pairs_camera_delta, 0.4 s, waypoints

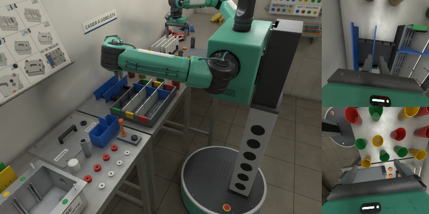R 96 -436 1386, 4 79 61, -90 -23 36, 110. L -248 -183 1321, 5 79 61, 87 26 -41, 22. Base. Camera 1618, -4 -79 -61

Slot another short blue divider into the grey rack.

R: position x=+0 y=+0 z=+0 | L: position x=-6 y=-2 z=+2 rotation rx=-0.2 ry=-2.3 rz=-1.9 | base forward=+0 left=+0 turn_left=+0.0
